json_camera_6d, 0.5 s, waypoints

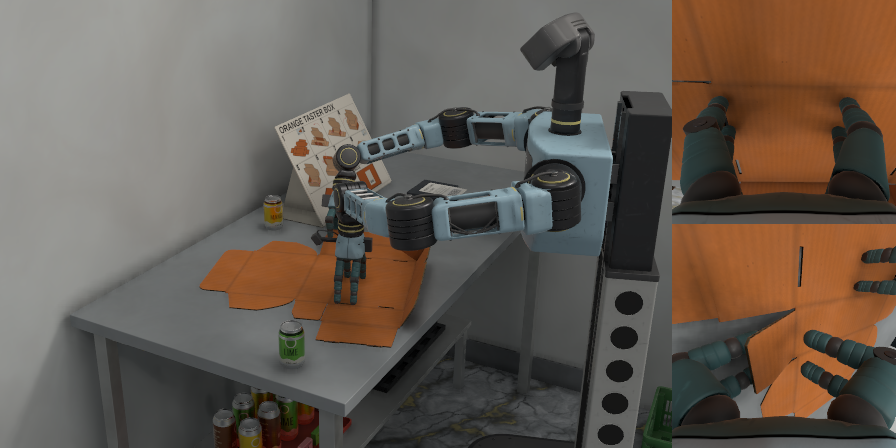R 7 49 2218, -10 99 -14, -16 -15 -98, 34, tips 19 -25 109, 19 25 109, -19 25 109, -19 -25 109. L 34 143 2017, 0 92 39, 19 -38 91, 112, tips 19 66 131, 19 -66 131, -19 -66 131, -19 66 131. Base. Camera 922, 0 -92 -38
{"right": {"position": [0.007, 0.049, 2.218], "rotation": [0.982, 0.071, -0.176, -0.164, -0.150, -0.975], "gripper": 0.034, "thumb": [0.019, -0.025, 0.109], "index": [0.019, 0.025, 0.109], "middle": [-0.019, 0.025, 0.109], "ring": [-0.019, -0.025, 0.109]}, "left": {"position": [0.034, 0.143, 2.017], "rotation": [-0.982, -0.075, 0.173, 0.188, -0.379, 0.906], "gripper": 0.112, "thumb": [0.019, 0.066, 0.131], "index": [0.019, -0.066, 0.131], "middle": [-0.019, -0.066, 0.131], "ring": [-0.019, 0.066, 0.131]}, "base": [0.000, 0.000, 0.000]}

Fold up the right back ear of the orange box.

{"right": {"position": [-0.004, 0.029, 2.157], "rotation": [0.981, 0.070, -0.178, -0.147, -0.318, -0.937], "gripper": 0.034, "thumb": [0.019, -0.025, 0.110], "index": [0.019, 0.025, 0.109], "middle": [-0.019, 0.025, 0.109], "ring": [-0.019, -0.025, 0.109]}, "left": {"position": [0.034, 0.153, 2.021], "rotation": [-0.980, -0.074, 0.184, 0.198, -0.375, 0.905], "gripper": 0.101, "thumb": [0.019, 0.064, 0.133], "index": [0.019, -0.060, 0.133], "middle": [-0.019, -0.055, 0.135], "ring": [-0.019, 0.060, 0.133]}, "base": [0.000, 0.000, 0.000]}
